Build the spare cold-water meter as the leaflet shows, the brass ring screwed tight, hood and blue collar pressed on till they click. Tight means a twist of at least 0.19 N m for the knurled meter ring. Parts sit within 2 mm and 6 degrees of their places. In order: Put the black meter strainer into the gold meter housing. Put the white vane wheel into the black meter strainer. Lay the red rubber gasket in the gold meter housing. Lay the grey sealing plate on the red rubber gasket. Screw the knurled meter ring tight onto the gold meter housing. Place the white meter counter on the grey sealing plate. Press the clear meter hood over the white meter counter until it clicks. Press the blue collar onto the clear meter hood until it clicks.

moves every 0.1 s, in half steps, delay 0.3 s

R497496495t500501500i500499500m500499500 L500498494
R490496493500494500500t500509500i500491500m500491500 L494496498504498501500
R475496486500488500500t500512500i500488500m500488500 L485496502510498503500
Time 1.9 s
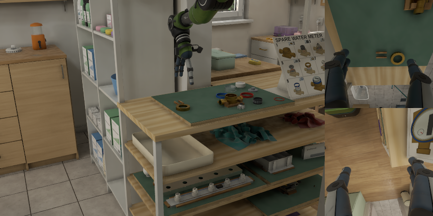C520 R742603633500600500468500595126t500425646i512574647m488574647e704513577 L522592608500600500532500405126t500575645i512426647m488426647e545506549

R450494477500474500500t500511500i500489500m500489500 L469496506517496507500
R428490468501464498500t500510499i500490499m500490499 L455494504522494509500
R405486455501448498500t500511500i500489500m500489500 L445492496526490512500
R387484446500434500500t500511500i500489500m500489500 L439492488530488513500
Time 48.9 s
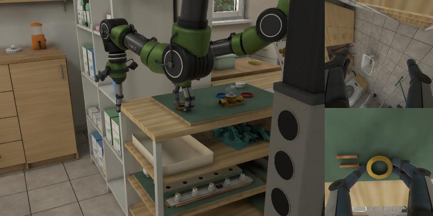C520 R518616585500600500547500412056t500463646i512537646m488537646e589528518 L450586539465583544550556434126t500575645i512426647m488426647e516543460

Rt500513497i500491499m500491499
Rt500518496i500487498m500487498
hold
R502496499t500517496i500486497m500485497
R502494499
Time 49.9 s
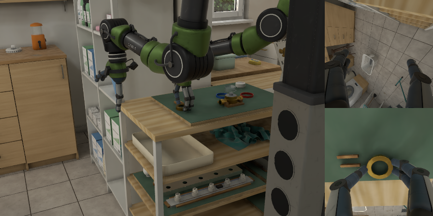C520 R518615585500600500547500412051t500467645i512534647m488535647e589528518 L450586539465583544550556434126t500575645i512426647m488426647e516543460

R553426511500512500500
R587438522500514500500
R619462527498514499500
R638480532498514499500
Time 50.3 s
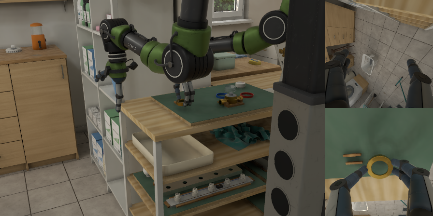C520 R519609585500600500544500410051t500467645i512534647m488535647e592530516 L450586539465583544550556434126t500575645i512426647m488426647e516543460

R644492534500514500500
R646496535500514500500
R642498534500514500500
R635500531500514500500
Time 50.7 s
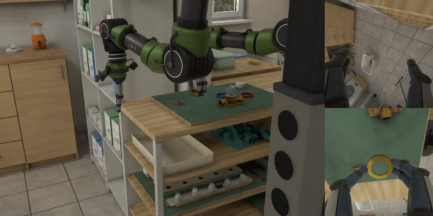C520 R535601589500600500537500407051t500467645i512534647m488535647e602536512 L450586539465583544550556434126t500575645i512426647m488426647e516543460

R617500528501514498500
R596504522501512498500
R569504514501510498500
R540502507
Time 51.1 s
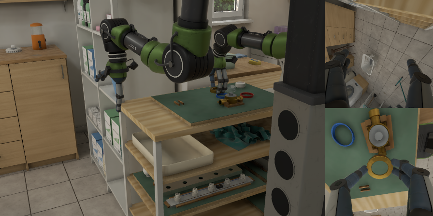C520 R557601595499600500530500405051t500467645i512534647m488535647e613539508 L451586539465583544550556434126t500575645i512426647m488426647e516543460

hold
hold
hold
hold
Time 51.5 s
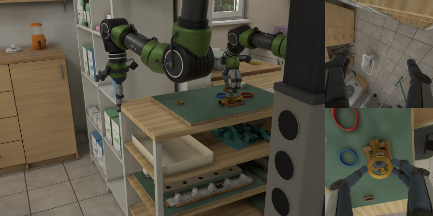C520 R570601598500600500524500403051t500467645i512534647m488535647e617541506 L451586539465583544550556434126t500575645i512426647m488426647e516543460

R501502498
R502506501
R502512501
R502516499
R502520499
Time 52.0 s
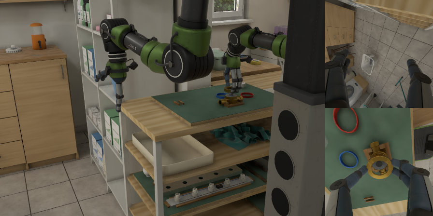C520 R571601598500600500524500403051t500467645i512534647m488535647e617541506 L451586539465583544550556434126t500575645i512426647m488426647e516543460

R501520498
R501520498
R501518498
R502514499
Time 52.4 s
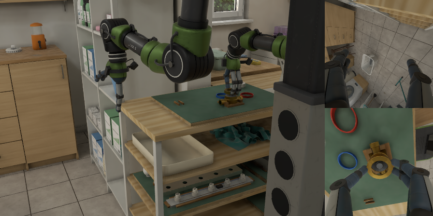C520 R571604598500600500524500403051t500467645i512534647m488535647e617541506 L451586539465583544550556434126t500575645i512426647m488426647e516543460

R502508499
hold
hold
R502500499500526500500
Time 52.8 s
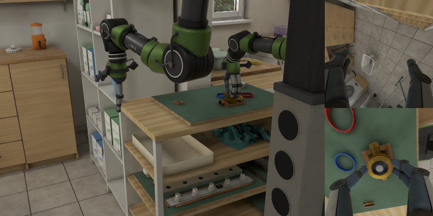C520 R571607598500600500524500403051t500467645i512534647m488535647e617540506 L451586539465583544550556434126t500575645i512426647m488426647e516543460

R502500499500556500500
R502500499500594500500
R502500499502620501500
R503500497502636501500
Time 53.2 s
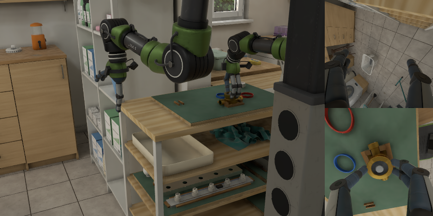C520 R571608598500600500518500402051t500467645i512534646m488535646e617540507 L451586539465583544550556434126t500575645i512426647m488426647e516543460

R502498499502642499500
R501498498501644498500
R501498498501644498500
R501498498501644498500
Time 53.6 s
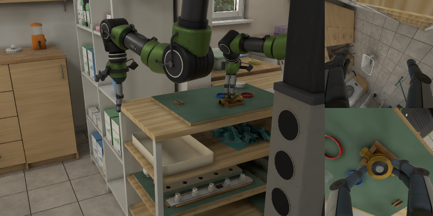C520 R571608598499600499456499410051t500467645i512534646m488535646e612539511 L451586539465583544550556434126t500575645i512426647m488426647e516543460

R501498498501646498500
R501498498498646499500
R501498498498646499500
R501498498498644499500
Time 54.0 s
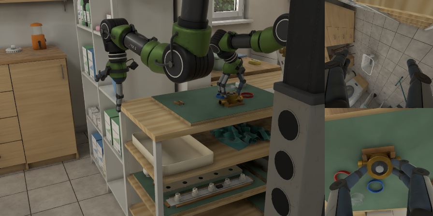C520 R571608598499600501405499468051t500467645i512534646m488535646e604533521 L451586539465583544550556434126t500575645i512426647m488426647e516543460

R501498496498644499500
R501498498498644501500
R501498496499646502500
R501498498499646504500
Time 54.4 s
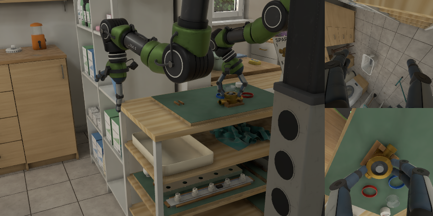C520 R571608598500600501411500546051t500466645i512534646m488534646e598523534 L451586539465583544550556434126t500575645i512426647m488426647e516543460

R501498498499646504500
R501498498499646504500
R501498498499646504500
R501498498499646504500
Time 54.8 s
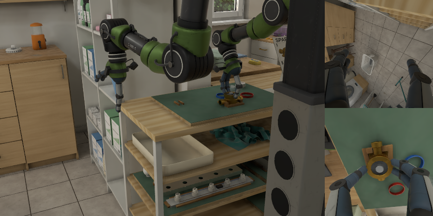C520 R571608598501600501471499596051t500466645i512534646m488534646e600519542 L450586539465583544550556434126t500575645i512426647m488426647e516543460

R501498498501646504500
R501498498501646504500
R500498500501646504500
R500498500501646504500
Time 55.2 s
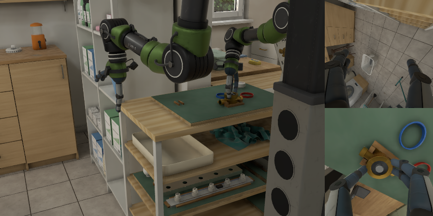C520 R570608598502600500548499588051t500466645i512534646m488534646e608525537 L450586539465583544550556434126t500575645i512426647m488426647e516543460

R500498500501646502500
R501498498503646503500
R501498498503646503500
R501498498503642503500
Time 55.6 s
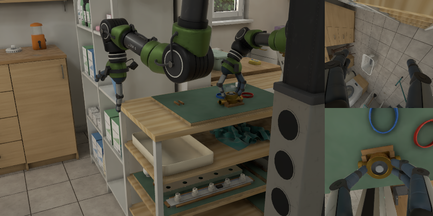C520 R570608598501600499596499527051t500466645i512534646m488534646e615534525 L451586539465583544550556434126t500575645i512426647m488426647e516543460

R500496500504636501500
R500496500506602502500
R498496499506560502500
hold
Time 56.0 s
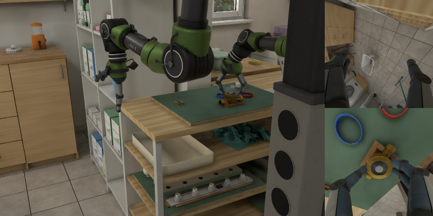C520 R570608598501600498587498450051t500466645i512534646m488534646e618539512 L451586539465583544550556434126t500575645i512426647m488426647e516543460

hold
hold
hold
Rt500510498i500492499m500492499
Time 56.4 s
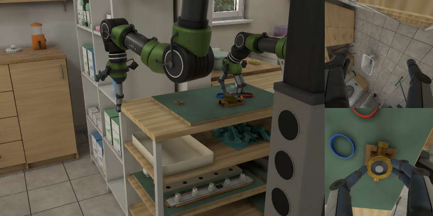C520 R570608598500600500565500424051t500466645i512534646m488534646e619540507 L451586539465583544550556434126t500575645i512426647m488426647e516543460

R501498498t500502500i500499500m500499500
R501498498500498500500t500499500i500501500m500501500
Rt500497500i500502500m500502500
Rt500496500i500503500m500503500
R501498498500494500500
R501498498500472500500
R502498499500444500500
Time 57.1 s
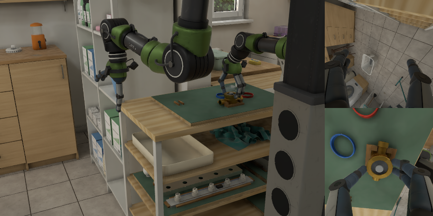C520 R570608598500600500565500424055t500464645i512536647m488536646e618540507 L451586539465583544550556434126t500575645i512426647m488426647e516543460

R502500499500408500500t500499500
R502498499499382502500
R501498498499366502500
R498498499499358502500
